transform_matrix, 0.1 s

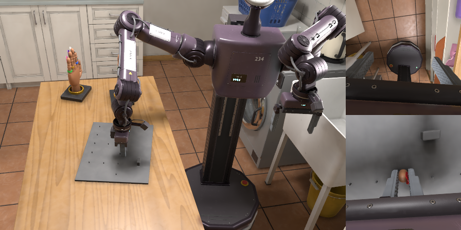R 377 -497 905, 0 0 -100, 100 -2 0, 18. L 538 61 1184, 0 0 -100, 0 -100 0, 110. Base. Camera 1379 -353 1829, -81 3 -59, 0 100 6
right matrix: 0.022 1.000 -0.004 0.377 1.000 -0.022 0.004 -0.497 0.004 -0.004 -1.000 0.905; gripper: 0.018
left matrix: 1.000 -0.001 -0.002 0.538 -0.001 -1.000 0.002 0.061 -0.002 -0.002 -1.000 1.184; gripper: 0.110
base: 0.000 0.000 0.000

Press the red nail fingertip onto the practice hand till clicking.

right matrix: 0.040 0.999 -0.005 0.377 0.999 -0.040 0.005 -0.499 0.005 -0.005 -1.000 0.916; gripper: 0.000
left matrix: 1.000 0.000 -0.002 0.538 0.000 -1.000 0.002 0.061 -0.002 -0.002 -1.000 1.184
